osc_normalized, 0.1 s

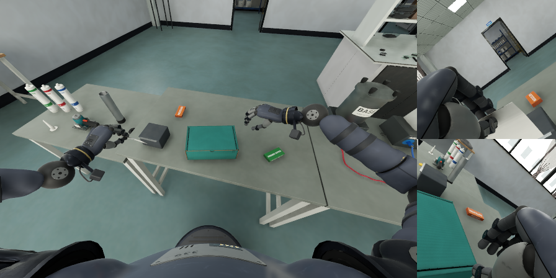R 549 -184 205, 23 35 -91, 50 76 42, 20, tips 15 29 124, 21 64 126, 4 65 125, -13 65 121, -28 67 109. L 478 334 214, 64 -19 -74, -71 22 -67, 0, tips 15 -40 123, 21 -51 125, 4 -53 124, -12 -48 121, -27 -51 110. Base. Head 0 52. Camera 125 0 641, 62 0 -78, 0 -100 0

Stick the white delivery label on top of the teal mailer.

[0.008, 0.009, -0.017, 0.004, -0.008, 0.036, 0.70, 0.000, 0.007, 0.000, 0.000, -0.008, 0.000, 0.001, -0.015, 0.000, 0.000, -0.006, 0.000, 0.000, -0.006, 0.000, 0.035, -0.118, -0.004, 0.000, 0.000, -0.106, 1.00, 0.000, 0.000, 0.000, 0.000, 0.000, 0.000, 0.000, 0.000, 0.000, 0.000, 0.000, 0.000, 0.000, 0.000, 0.000, 0.000, 0.000, 0.000, 0.000, 0.000]
